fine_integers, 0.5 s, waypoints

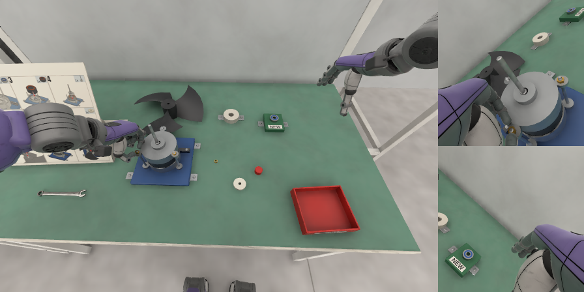R 527 -265 210, 0 0 -100, 97 23 0, 96, tips 15 -12 123, 21 106 124, 4 106 125, -13 107 122. L 384 262 91, -7 -3 -100, -97 23 6, 6, tips 17 -32 106, 18 -62 108, 6 -43 73, -10 -40 66. Base. Head 4 55. Camera 114 6 537, 57 4 -82, 8 -100 0
52749,-26516,20961,-19538,-24598,-49,9600,1503,-1212,12304,2110,10575,12420,395,10641,12529,-1255,10682,12158,38419,26152,9087,18977,-24079,-344,578,1706,-3168,10630,1781,-6207,10792,620,-4286,7347,-982,-4012,6591,0,0,0,755,9615

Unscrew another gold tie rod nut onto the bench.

52760,-26519,20911,-19535,-24596,-35,9600,1492,-1200,12307,2112,10562,12425,393,10631,12533,-1256,10666,12164,38705,26008,9052,9290,-29354,-630,604,1707,-3161,10631,1776,-6177,10777,614,-4282,7342,-980,-4013,6603,1,-7,-1,762,9612
